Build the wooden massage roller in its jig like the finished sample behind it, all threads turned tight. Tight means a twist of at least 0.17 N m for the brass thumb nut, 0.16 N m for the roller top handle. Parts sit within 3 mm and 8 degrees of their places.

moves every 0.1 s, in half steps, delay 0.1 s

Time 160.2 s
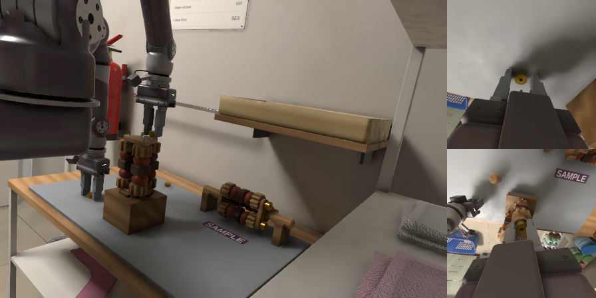C510 R455537456500600500586500449023e450430406 L408596480500600501589500453042e402470468

R498500497500622500500
R498500497501622502500
R501500497501622502500
R499500498500622500500
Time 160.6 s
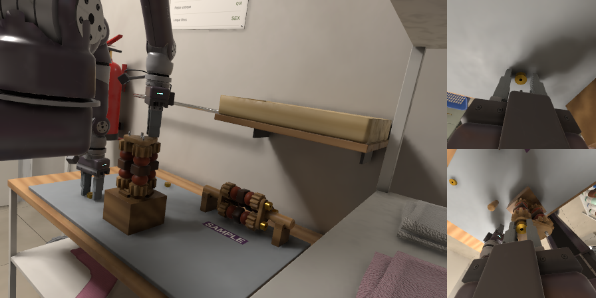C510 R455537456500600500516500401023e450430406 L408596480500600501589500453042e402470468

R499500498500622500500
R499500498500622500500
R499500498502622499500
R499500498502622499500
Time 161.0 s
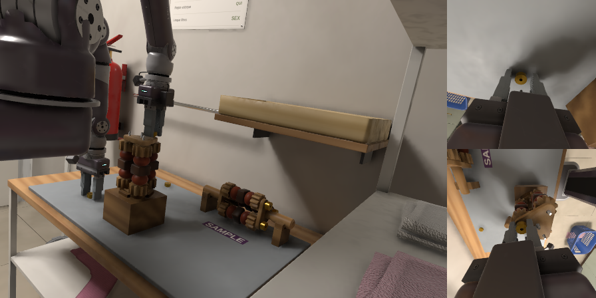C510 R455537456500600500434500425023e450430406 L408596480500600501589500453042e402470468

R499500498502622499500
R499500498500614500500
R499500498500572500500
R501500497501528502500
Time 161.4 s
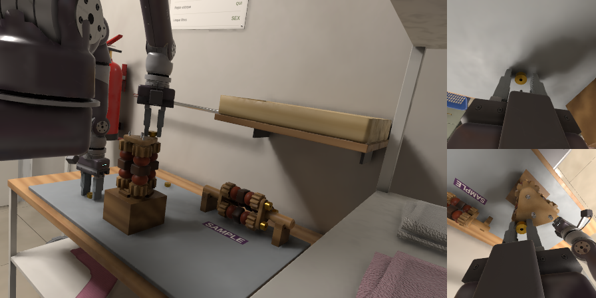C510 R455537456500600499401500489023e450430406 L408596480500600501589500453042e402470468

hold
hold
R499500498500494500510
R499500498502484499508
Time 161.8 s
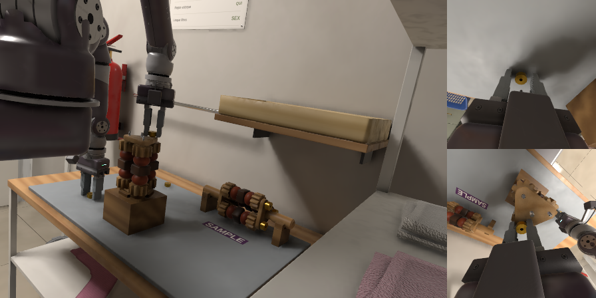C510 R455537456499600500400499490033e450430406 L408596480500600501589500453042e402470468

R499498498502464499500
R501496497500440500500
R501496497500412500500
R501498497500390500500
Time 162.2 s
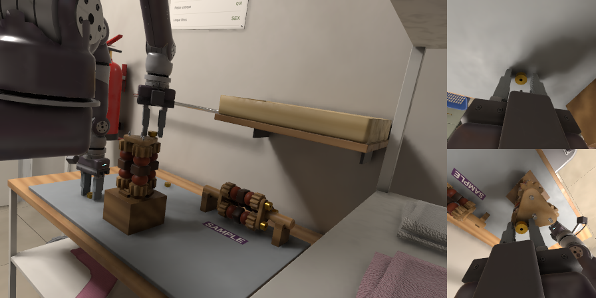C510 R455537456500600500413500451031e450430406 L408596480500600501589500453042e402470468

R501500497500382500500
R501500497500378500500
R501498497500378500500
R501498497500378500500
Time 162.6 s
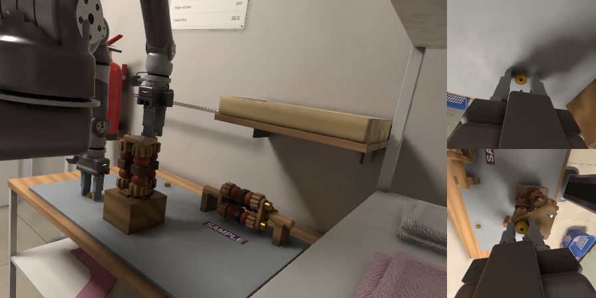C510 R455537456500600500480500402031e450430406 L408596480500600501589500453042e402470468

R501498497500378500500
R501498497500378500500
R499498498500380500500
R499498498500378500500
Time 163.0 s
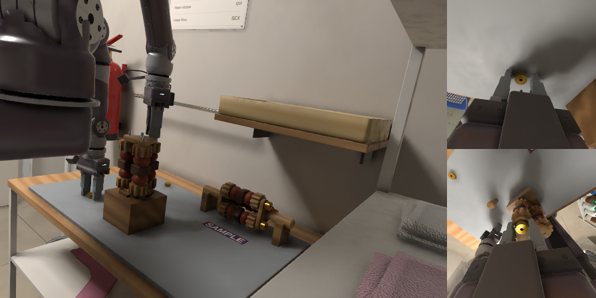C510 R455537456500600500563500422031e450430406 L408596480500600501589500453042e402470468

R499498496500378500500
R499498496500380500500
R501498497500380500500
R501498497500378500500
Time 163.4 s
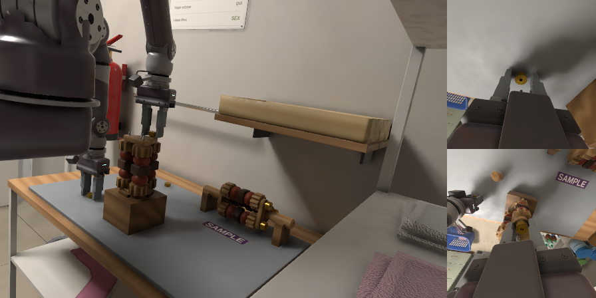C510 R455537456499600500600501498031e450430406 L408596480500600501589500453042e402470468

R501498497500378500500
R501500497500380500500
R501500497500378500500
R501498497502378499500
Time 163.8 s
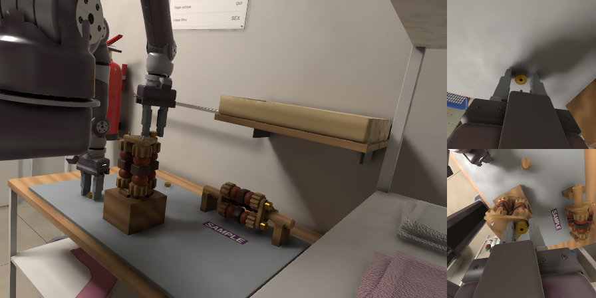C510 R455537456499600500565501576031e450430406 L408596480500600501589500453042e402470468

R501498497502380499500
R499498496500378500500
R498498497500378500500
R499498498500386500500
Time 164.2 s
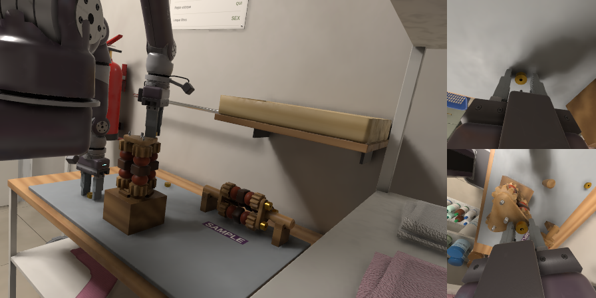C510 R455537456499600500484500599031e450430406 L408596480500600501589500453042e402470468

R501498497502426499500
hold
R501498497500496500500
hold
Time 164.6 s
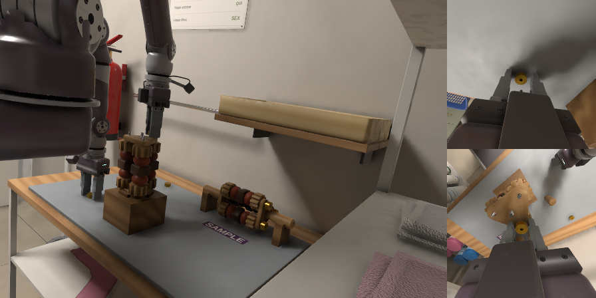C510 R455537456500600500453500588031e450430406 L408596480500600501589500453042e402470468

hold
R501498497500506500489
R501498497500516500500
R501498497500536500500
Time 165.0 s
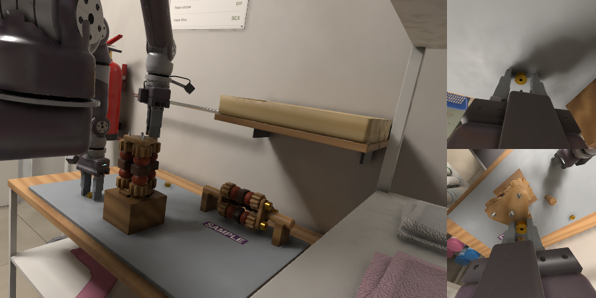C510 R455537456500600500457500590024e450430406 L408596480500600501589500453042e402470468

R499498498500560500500
R499498498500588500495
R499498498500608500500
R501498497502618499500
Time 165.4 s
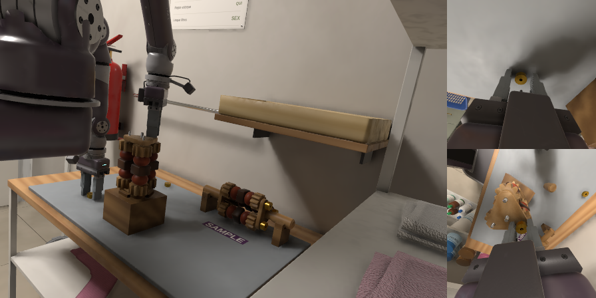C510 R455537456500600500514501599024e450430406 L408596480500600501589500453042e402470468

R501498497502622499500
R499498498500622500500
R499498498500624500500
R499500498501622502500
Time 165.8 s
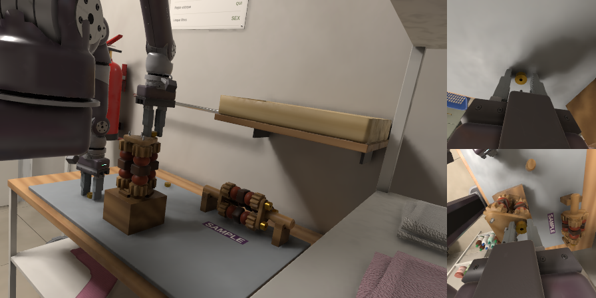C510 R455537456500600500585500552024e450430406 L408596480500600501589500453042e402470468

R501500497501620502500
R501500497500622500500
R501500497500622500500
R499500498500622500500
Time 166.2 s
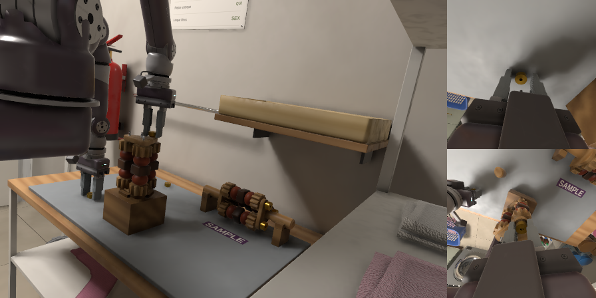C510 R455537456500600500595500468024e450430406 L408596480500600501589500453042e402470468

R501500497500622500500
R501500497500622500500
R501500497502622499500
R501500497502622499500
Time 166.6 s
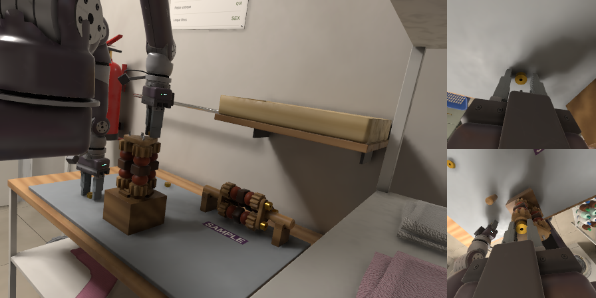C510 R455537456500600500537500407024e450430406 L408596480500600501589500453042e402470468

R501500497500622500500
R501500497501620502500
R501500497501622502500
R501500497502622499500
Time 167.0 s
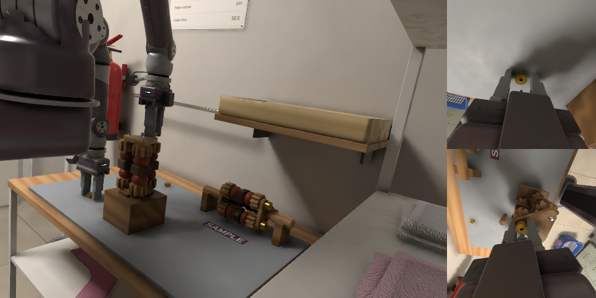C510 R455537456499600500452500412024e450430406 L408596480500600501589500453042e402470468

R501500497500622500500
R501500497500622500500
R501500497500614500500
R501500497500574500500
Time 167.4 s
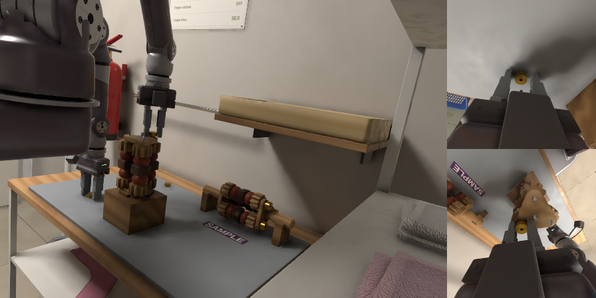C510 R455537456500600500402500479024e450430406 L408596480500600501589500453042e402470468

hold
R501498497500504500500
hold
R501498497500498500510
R501498497500494500507
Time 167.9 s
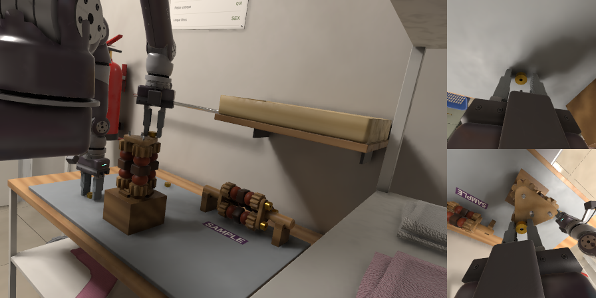C510 R455537456500600500400500492024e450430406 L408596480500600501589500453042e402470468

R501498497500486500500
R499500498500466500500
R498500497502442499500
R499498496502412499500
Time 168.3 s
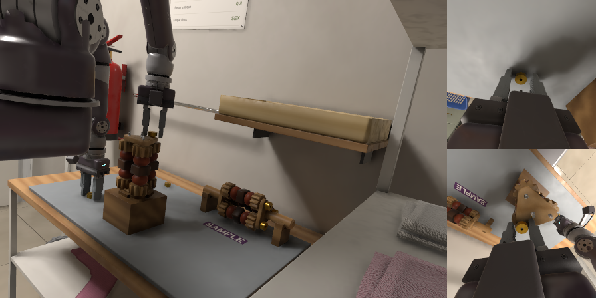C510 R455537456500600500403500474031e450430406 L408596480500600501589500453042e402470468

R501498497500390500500
R501498497500382500500
R501498497500380500500
R501498497500378500500
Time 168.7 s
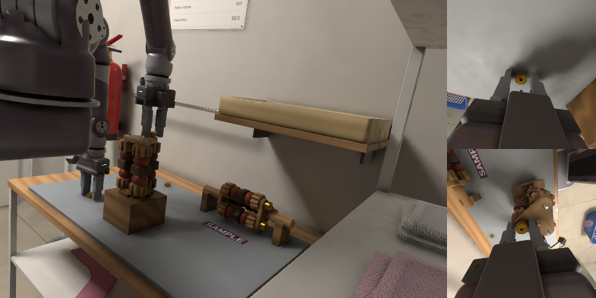C510 R455537456500600500449500414031e450430406 L408596480500600501589500453042e402470468

R501498497500378500500
R501498497500378500500
R499498498500378500500
R499498498500378500500
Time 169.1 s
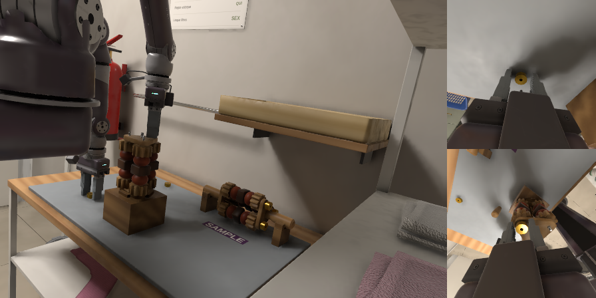C510 R455537456500600500534500406031e450430406 L408596480500600501589500453042e402470468

R501498497500378500500
R501498497500378500500
R499500496500380500500
R499500496500378500500
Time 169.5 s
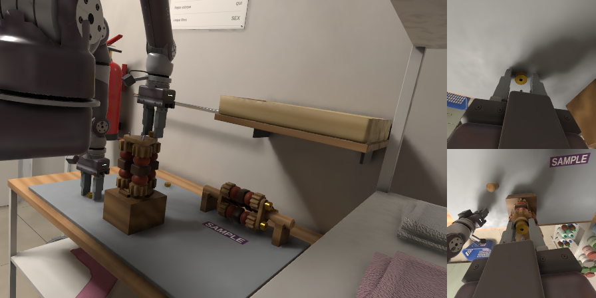C510 R455537456499600500594501466031e450430406 L408596480500600501589500453042e402470468

R501498497500378500500
R501498497500378500500
R501498497502378499500
R501498497502380499500
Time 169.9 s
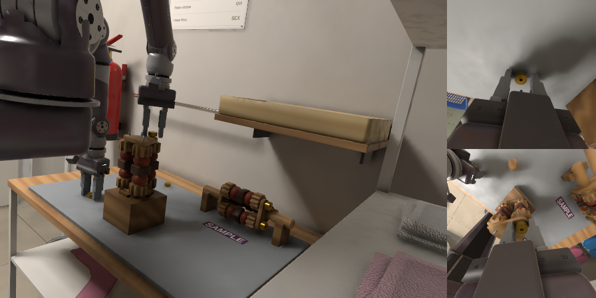C510 R455537456499600500587501550031e450430406 L408596480500600501589500453042e402470468

R501498497500378500500
R499498498499378498500
R501498497500378500500
R499498496500378500500
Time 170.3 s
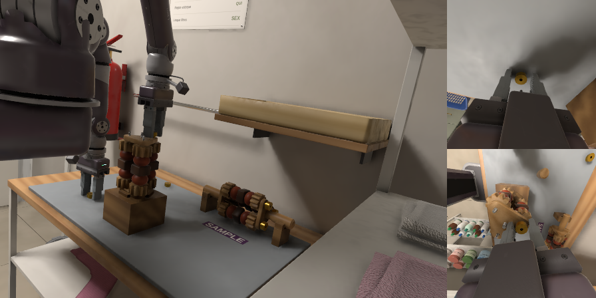C510 R455537456500600500517500599031e450431406 L408596480500600501589500453042e402470468

R499498496500386500500
R499498498502426499500
hold
hold
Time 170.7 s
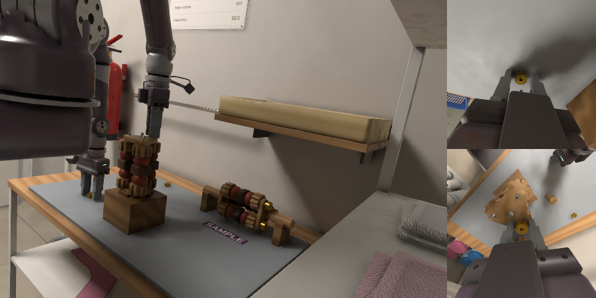C510 R455537456500600500453500589031e450430406 L408596480500600501589500453042e402470468

hold
R499500496500506500485
R499500496500516500500
R501498497500536500500
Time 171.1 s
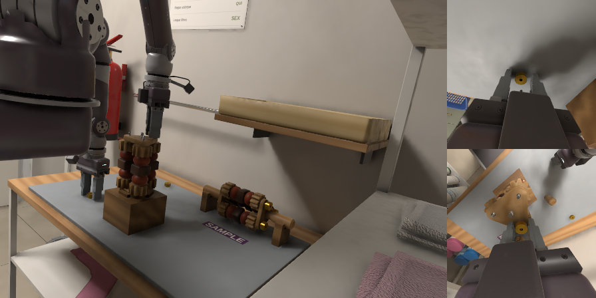C510 R455537456500600500456500590022e450430406 L408596480500600501589500453042e402470468

R501498497500558500500
R501498497500582500492
R501498497500602500500
R501498497500610500500
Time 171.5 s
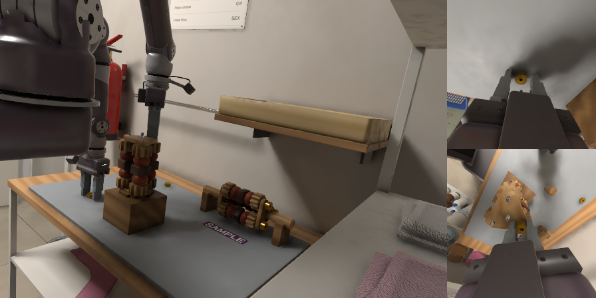C510 R455537456500600500502500600022e450430406 L408596480500600501589500453042e402470468

R501498497500612500500
R501498497501612502500
R501498497501612502500
R501498497500612500500
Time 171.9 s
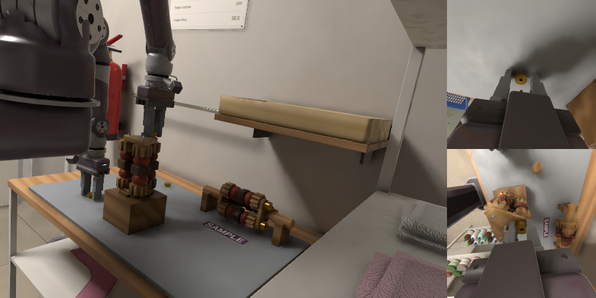C510 R455537456500600500573500568022e450430406 L408596480500600501589500453042e402470468

R499498498500612500500
R501498497500612500500
R501498497501612502500
R501498497501612502500
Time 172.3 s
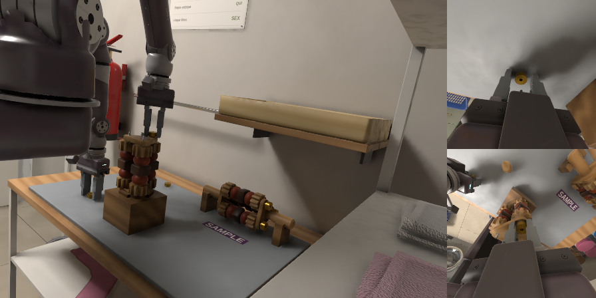C510 R455537456500600500600500494022e450431406 L408596480500600501589500453042e402470468

R499500498500612500500
R499500498500612500500
R501500497502612499500
R499500496502612499500
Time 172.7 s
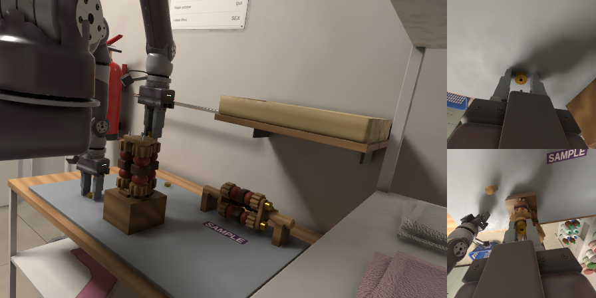C510 R455537456500600499565500424022e450431406 L408596480500600501589500453042e402470468

R499498498500612500500
R499498498501612502500
R499498498503612501500
R499500498502612499500
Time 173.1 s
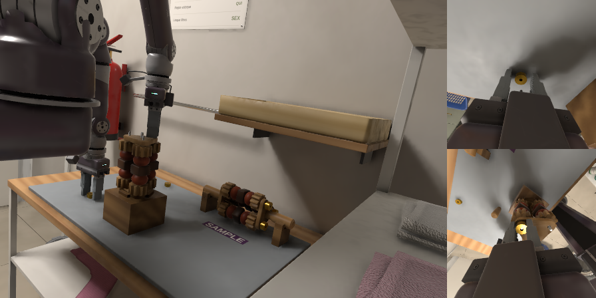C510 R455537456500600499491499400023e450431406 L408596480500600501589500453042e402470468

R499498498500606500500
R501498497500572500490
R501498497502530499490
R501498497502506499490
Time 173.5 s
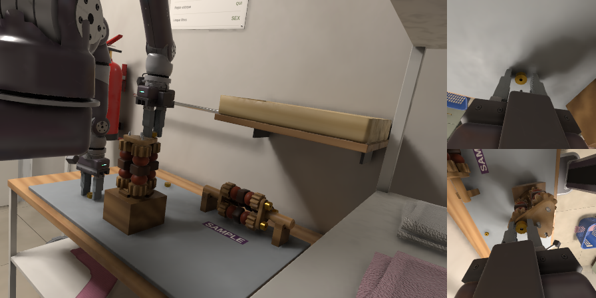C510 R455537456500600499436499423024e450431406 L408596480500600501589500453042e402470468

hold
hold
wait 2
R501498497500524500500
R501498497500546500500
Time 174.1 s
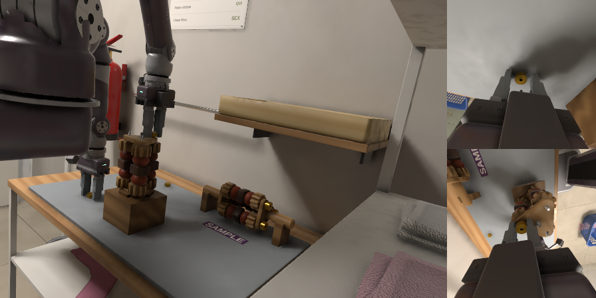C510 R455537456500600500434500424024e450431406 L408596480500600501589500453042e402470468

R502498499500538500500
hold
hold
R499498498
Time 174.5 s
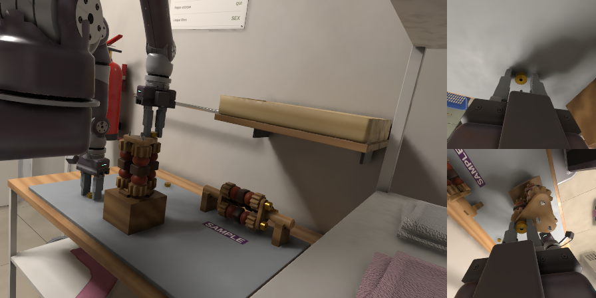C510 R455537456500600499420499440023e450431406 L408596480500600501589500453042e402470468

R499498498502504499500
R501498497502526499500
R501498497500544500500
R501498497501536502500
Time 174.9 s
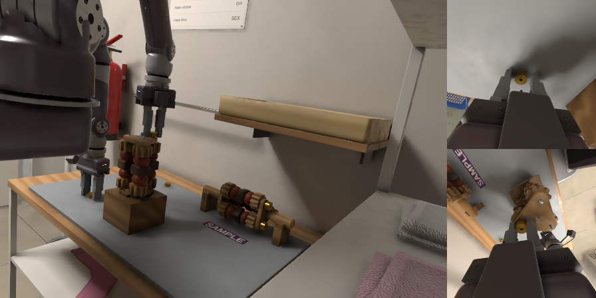C510 R455537456500600500414500449023e450431406 L408596480500600501589500453042e402470468

hold
hold
R501498497500502500510 L501498497500502500478
R501498497500502500508
